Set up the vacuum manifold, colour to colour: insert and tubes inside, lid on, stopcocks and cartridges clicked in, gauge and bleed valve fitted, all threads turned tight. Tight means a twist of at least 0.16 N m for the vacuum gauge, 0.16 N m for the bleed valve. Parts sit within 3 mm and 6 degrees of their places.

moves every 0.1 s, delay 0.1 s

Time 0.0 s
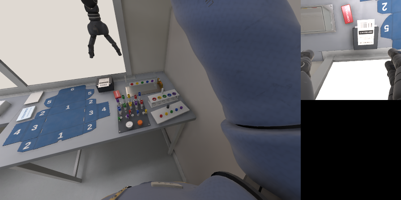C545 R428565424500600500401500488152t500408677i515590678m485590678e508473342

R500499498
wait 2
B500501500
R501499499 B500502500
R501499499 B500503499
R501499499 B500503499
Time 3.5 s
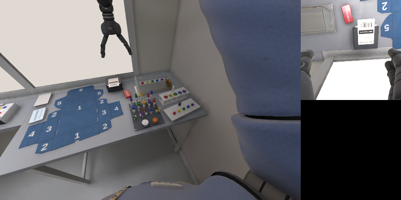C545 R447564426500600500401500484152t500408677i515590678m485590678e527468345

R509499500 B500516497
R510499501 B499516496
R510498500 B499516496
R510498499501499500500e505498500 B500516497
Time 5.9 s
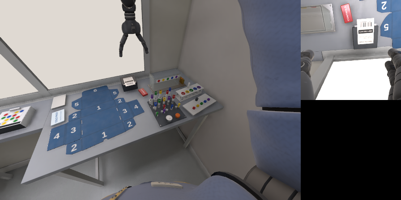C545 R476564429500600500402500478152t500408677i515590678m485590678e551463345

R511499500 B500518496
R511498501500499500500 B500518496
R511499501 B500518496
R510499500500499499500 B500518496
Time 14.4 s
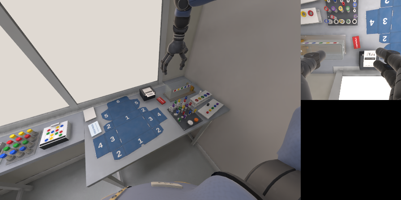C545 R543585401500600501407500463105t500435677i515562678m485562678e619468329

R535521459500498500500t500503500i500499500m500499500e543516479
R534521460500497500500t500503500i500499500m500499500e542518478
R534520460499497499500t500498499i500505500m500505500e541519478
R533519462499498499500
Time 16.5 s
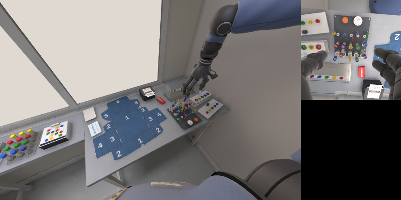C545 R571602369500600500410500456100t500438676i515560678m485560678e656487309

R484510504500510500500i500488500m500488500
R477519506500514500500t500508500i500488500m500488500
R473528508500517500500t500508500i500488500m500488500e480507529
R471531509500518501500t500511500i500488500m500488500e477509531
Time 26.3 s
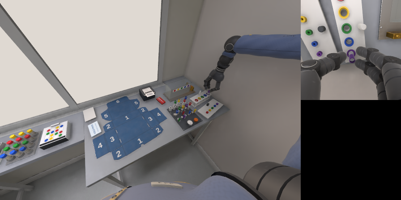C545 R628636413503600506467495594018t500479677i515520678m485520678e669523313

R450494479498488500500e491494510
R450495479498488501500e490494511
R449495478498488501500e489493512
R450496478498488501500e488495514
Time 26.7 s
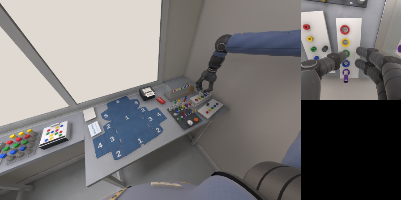C545 R608633406502600505451497587018t500479677i515520678m485520678e666519316

R449497478498487501500e485494516
R450498479498487501500e483492517
R449497479499488501500
R449498479499488500500
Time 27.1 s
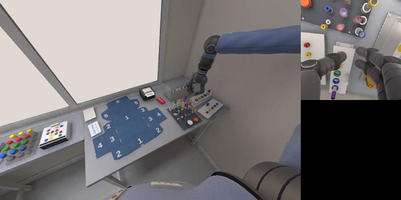C545 R587632398501600503436498577018t500479677i515520678m485520678e660515323

R451499479498488500500e478494521
R452499480498488501500e476494521
R458501482499490501500e479495518
R464502484499492501500
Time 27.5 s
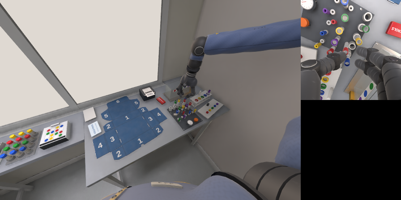C545 R566632390501600502424500565018t500479677i515520678m485520678e650511332

R474502488499494501500
R483502492499495500500
R490502496
hold
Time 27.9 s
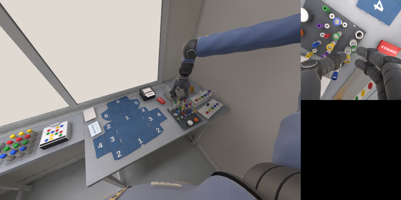C545 R555634385501600500418500557018t500479677i515520678m485520678e644510338

hold
hold
R499503498500500501500
R499508498
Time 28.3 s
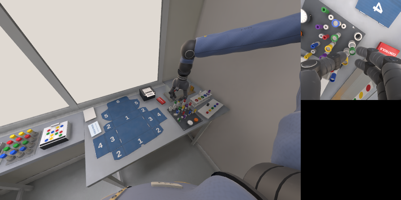C545 R554635385501600500417500556018t500479677i515520678m485520678e643510338

R500514499
R499516500
R499513499e500507503
R499509498
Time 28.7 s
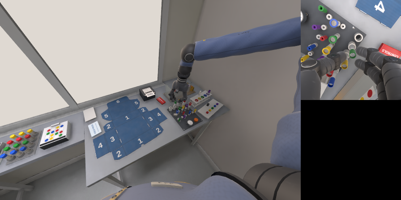C545 R554640385500600500417500556018t500479677i515520678m485520678e643514340

hold
hold
R499498499
hold
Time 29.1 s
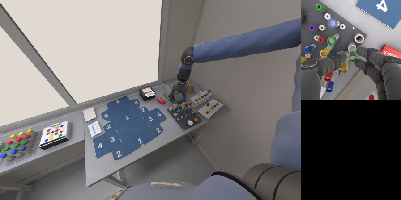C545 R554643385500600500417500556018t500479677i515520678m485520678e643514340

Rt500505500i500496500m500495500
Rt500506500i500495500m500494500
Rt500506500i500495500m500494500
Rt500506500i500495500m500494500
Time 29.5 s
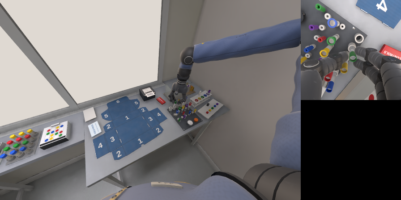C545 R554643385500600500417500556010t500484677i515516678m485515678e643515340

Rt500506500i500495500m500494500
Rt500501500i500494500m500498500
Rt500503498i500498498m500497498
Ri500499498
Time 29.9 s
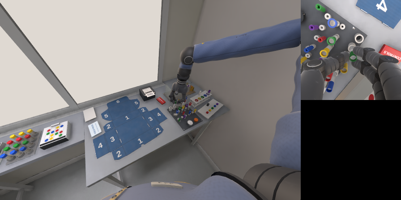C545 R554643385500600500417500556004t500486678i515513679m485512679e643515340

R499498499
R499492499
R499485499
R499477498
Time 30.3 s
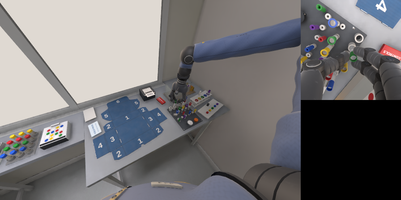C545 R554641385500600500417500556003t500487677i515514678m485512678e643514340

R500471498e503488492
R502462500500498500500e505482488
R506454502500496500500e507479484
R515452505500492500500
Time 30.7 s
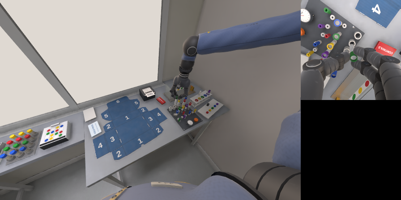C545 R555628385499600501416499555003t500488676i515514678m485511678e644508336

R525455508500486499500
R536466513500480499500
R543478516500477499500e519498479
R548490518500474499500e520503480
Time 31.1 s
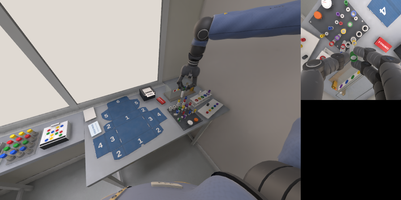C545 R567612390499600501406499534003t500488676i515514678m485511678e651502327

R550498518500473499500e519506482
R549505517500473499500e517509485
R549510517500473499500e516512488
R547514517501473499500e514515491
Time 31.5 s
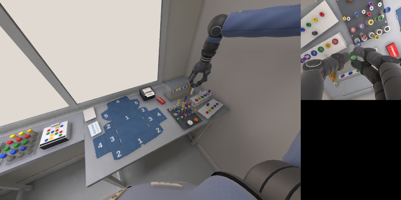C545 R588612397499600500400499496003t500488676i515514678m485511678e658504318

R547517517501474499500e512514492
R545519516501475499500e510513494
R542520515501477499500e508512496
R535520513501481499500e505511499
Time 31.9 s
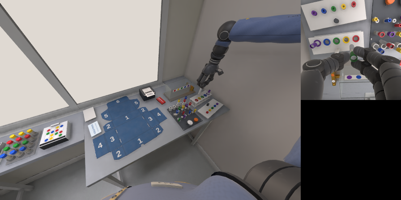C545 R608620404498600499408498460003t500488676i515514678m485511678e663509314

R527517510501485499500e504510500
R517512506502490499500e502507501
R510509502501494499500e501505501
R504504500501497499500e500504502
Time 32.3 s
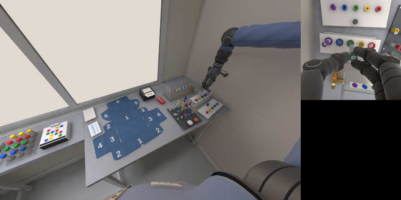C545 R618627408499600500418499443003t500488676i515514678m485511678e665512313

Re500503502
hold
hold
R500502499499500501500
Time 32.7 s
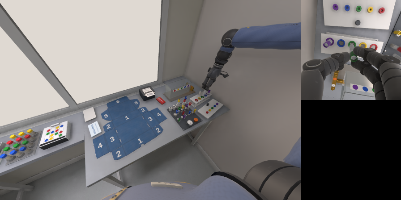C545 R619628408499600500419499441003t500488676i515514678m485511678e666513314

R500506500498500502500
R500512500498500501500
R499517499e500515507
R499523498e503525507
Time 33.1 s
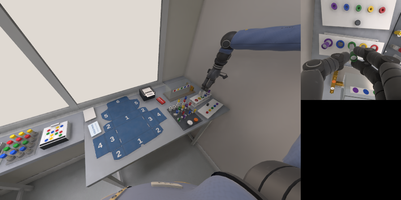C545 R619632409498600498419497441003t500488676i515514678m485511678e665514315

R500527498e503523506
R500522499500500501500
R499514499
R498506498
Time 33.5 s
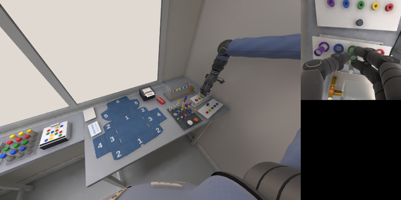C545 R619642408497600497419496441003t500488676i515514678m485511678e666521317

hold
hold
Ri500497499m500499500
Rt500501500i500498500
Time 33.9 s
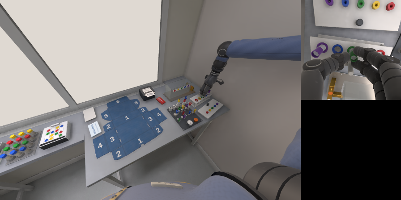C545 R619643408497600497419496441003t500488676i515514678m485511678e666522317

Ri500499500m500499500
Rt500499500i500501500m500501500
R499498499t500498500i500502500m500502500
Rt500496500i500504500m500504500
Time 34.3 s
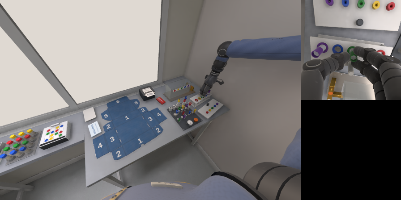C545 R619644408497600497419496441004t500487677i515515678m485512678e666522317

Rt500495500i500505500m500505500
Rt500494500i500506500m500507500
Rm500505500
hold
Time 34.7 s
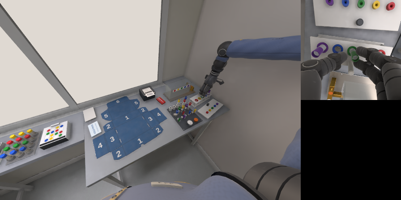C545 R619644408497600497419496441016t500481677i515520678m485518678e666522317

Ri500499500
R499497499i500498500
R499492499
R499486498
R495483497500498500500
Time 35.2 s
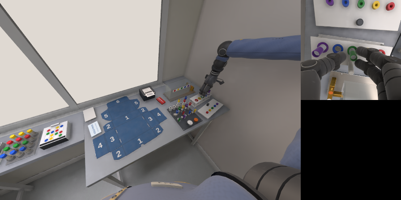C545 R619643408497600497419496441018t500479677i515520678m485520678e666522317

R490483495500496499500
R478485492500490499500
R466488488500483499500e491488507
R456490485501478499500e488488510
